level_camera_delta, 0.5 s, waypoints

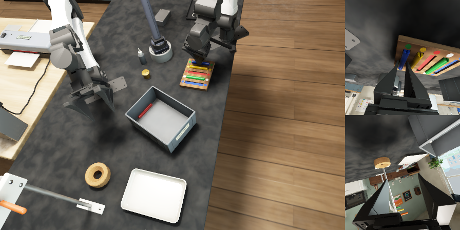R -324 595 371, 32 56 -76, 95 -16 28, 75. L 12 700 658, -40 91 13, -30 1 -95, 20. Camera 730, -13 86 50, 99 15 0

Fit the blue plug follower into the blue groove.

L500500500501500500488
